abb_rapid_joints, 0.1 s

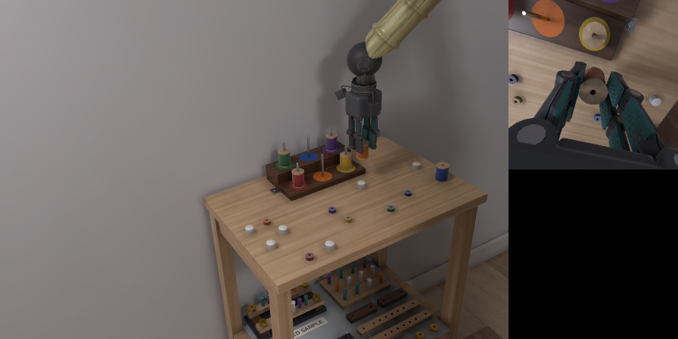R joints 135 9 23 104 -35 -42 52, 734 -95 120, 0 0 -100, -23 -97 0, 30. Torso joints 622. Base. Camera -37 897 776, 68 -54 -50, -66 -75 -8
MoveAbsJ [135.2,9.3,23.2,103.6,-35.2,-41.5,52.1], vmax, fine, tool0;
g_MoveTo 30.3;
Set_torso [622.3];
Set_base [0.0,0.0,0.0];

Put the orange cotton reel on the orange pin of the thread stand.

MoveAbsJ [133.6,7.5,25.8,97.6,-33.4,-45.7,51.6], vmax, fine, tool0;
g_MoveTo 24.6;
Set_base [0.1,0.0,0.0];
